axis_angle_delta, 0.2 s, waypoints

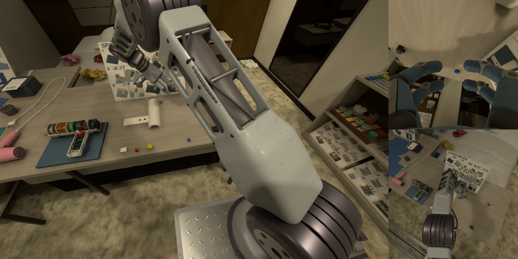R 918 173 126, 1 -60 -80, 94 28 -20, 31, tips 18 -24 131, 18 24 131, -18 24 131, -18 -24 131. Base. Camera 292 175 559, 62 -12 -78, -20 -98 0

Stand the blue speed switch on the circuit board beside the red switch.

position: 1.0 -3.0 0.2; rotation: 0.21 -0.36 -0.91 16.0; gripper: 3.2; thumb: 0.0 0.0 0.0; index: 0.0 0.0 0.0; middle: 0.0 0.0 0.0; ring: 0.0 0.0 0.0
